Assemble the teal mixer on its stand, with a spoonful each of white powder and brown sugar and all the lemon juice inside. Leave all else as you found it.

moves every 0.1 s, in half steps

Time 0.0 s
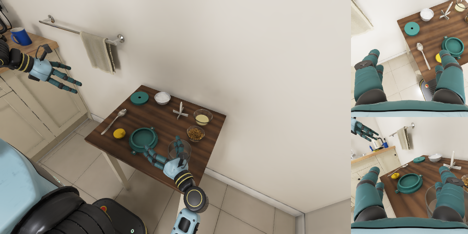C549 R495636329450507586585524547112t519434631i519566631m481566631r481434631e485645217 L398605389552573545563503422112t519566631i519434631m481434631r481566631e310611352

R499500498 L499498498
R502498503496502498500
R509498509490506493500
R518498522477516485500
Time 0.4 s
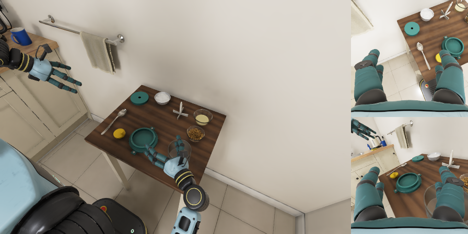C549 R496636330452512587586524544112t519434631i519566631m481566631r481434631e486644216 L397605389552573544563503422112t519566631i519434631m481434631r481566631e310611352

R528498536462524478500
R541496547449532473500
R551496555436538469500e649398534 L500500497
R554498545431544468500e646384558
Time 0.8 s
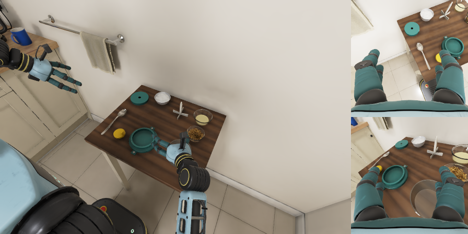C549 R503637339472547584596519521112t519434631i519566631m481566631r481434631e505633218 L398605389551573545563503422112t519566631i519434631m481434631r481566631e310611352

R553504526429546469500e630376573
R546512499432546472500e597390576
R538520473432544477500e563432575
R523522464444536483500
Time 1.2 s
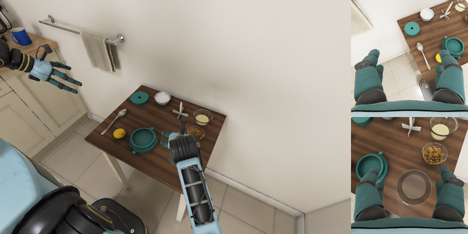C549 R511640339502580560599506489112t519434631i519566631m481566631r481434631e524615231 L398605389551573545563503422112t519566631i519434631m481434631r481566631e310611352

R510520469458526488500
R499514478474516494500
hold
hold
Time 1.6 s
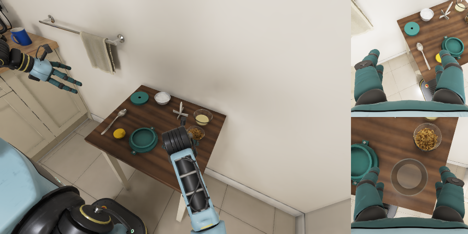C549 R512643335510588547598500479112t519434631i519566631m481566631r481434631e526616238 L398605389551573545563503422112t519566631i519434631m481434631r481566631e310611352

hold
hold
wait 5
R499504496
R499512496
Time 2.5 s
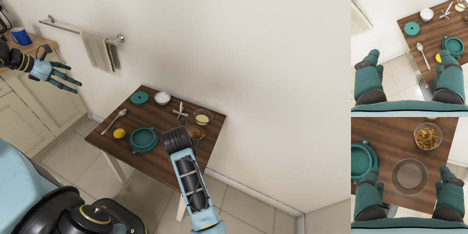C549 R512643335510588547598500479112t519434631i519566631m481566631r481434631e526616238 L398605389552573545563503422112t519566631i519434631m481434631r481566631e310611352

R500522497
R499532498
R499540498
R499544498
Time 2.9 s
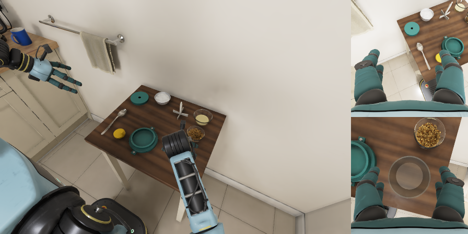C549 R512648335510588547598500479112t519434631i519566631m481566631r481434631e525617237 L398605389552573544563503422112t519566631i519434631m481434631r481566631e310611352

R500540497
R500534497498500501500
R500522497
R499514498
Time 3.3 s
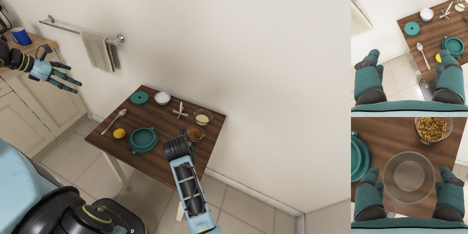C549 R512655335510588546598500479112t519434631i519566631m481566631r481434631e524618236 L398605389552573545563503422112t519566631i519434631m481434631r481566631e310611352

R499506498
hold
hold
Rt500506500i500494500m500494500r500506500
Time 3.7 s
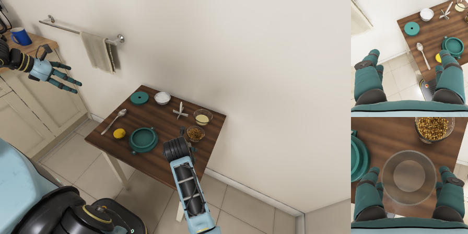C549 R512656335509588546598500479112t519434631i519566631m481566631r481434631e524618235 L398605389552573545563503422112t519566631i519434631m481434631r481566631e310611352

Rt500512500i500488500m500488500r500512500
Rt500512500
Rt500511500i500489500m500489500r500511500
Rt500497500i500489500m500489500r500511500
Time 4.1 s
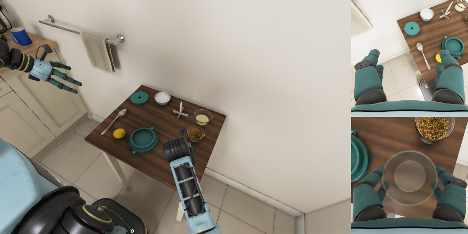C549 R512656335509588546598500479093t519446631i519555631m481554631r481447631e524618235 L398605389552573544563503422112t519566631i519434631m481434631r481566631e310611352

Ri500502500m500494500r500511500
Rt500509501i500489502m500490502r500511502
Rt500521501i500474501m500476501r500526501
Rt500529499i500461498m500463498r500538498
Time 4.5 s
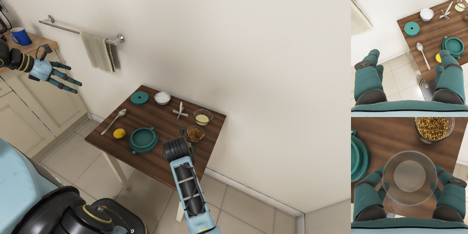C549 R512656335510588546598500479090t519448632i519554631m481552632r481448632e524618235 L398605389552573545563503422112t519566631i519434631m481434631r481566631e310611352

Rt500524499i500460497m500461497r500538497
hold
Ri500462498
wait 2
R499494498
R496486501
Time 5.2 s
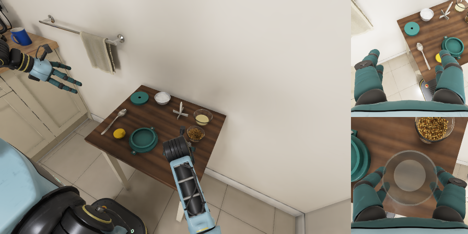C549 R512655335509588546598500479089t519449631i519554631m481552632r481449632e524618236 L398605389552573544563503422112t519566631i519434631m481434631r481566631e310611352

R485470506502496499500
R470456514502494499500
R447448525502488499500
R424448539500486500500
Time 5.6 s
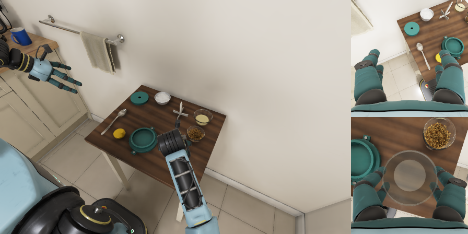C549 R506648338508588547599500484089t519449631i519554631m481552632r481449632e524621240 L398605389551573545563503422112t519566631i519434631m481434631r481566631e310611352

R403454549500482500500
R389464558500482500500
R383476560500480500500
R382488559501480502500
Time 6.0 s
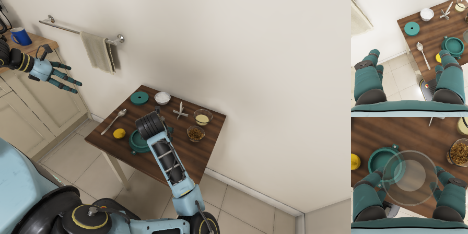C549 R487642348503588547600499495089t519449631i519554631m481552632r481449632e520629261 L398605389551573545563503422112t519566631i519434631m481434631r481566631e310611352

R393500553501482502500
R407508546501484502500e464514577
R433512533501488502500
R455514520503492500500
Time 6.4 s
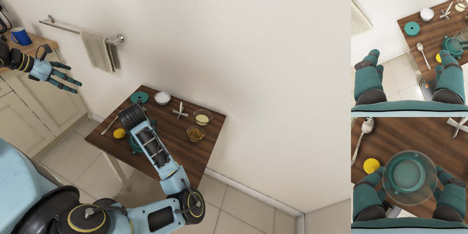C549 R471644356498588547600500504089t519449631i519554631m481552632r481449632e514632277 L397605389551573545563503422112t519566631i519434631m481434631r481566631e310611352

R477510509
R491504501501498502500
hold
hold
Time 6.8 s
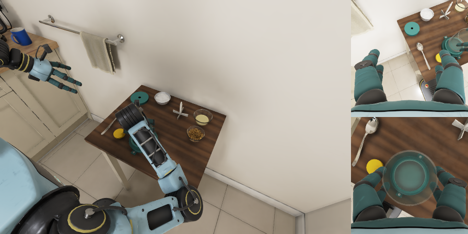C549 R469645357497588547600500505089t519449631i519554631m481552632r481449632e512633278 L398605389552573545563503422112t519566631i519434631m481434631r481566631e310611352

hold
hold
hold
R502498496
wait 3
R500502497
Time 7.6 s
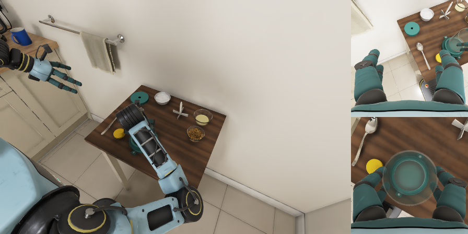C549 R470645357497588547600500505089t519449631i519554631m481552632r481449632e512633278 L398605389552573544563503422112t519566631i519434631m481434631r481566631e310611352

R500504497
R499510498
R499514498498500501500
R499518498
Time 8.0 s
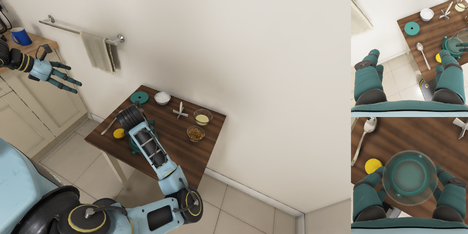C549 R470647357497588547600500505089t519449631i519554631m481552632r481449632e512633277 L398605389552573544563503422112t519566631i519434631m481434631r481566631e310611352

R498520497t499523500i501462498m501462497r501536497
R499522496
R500520497
R500516497
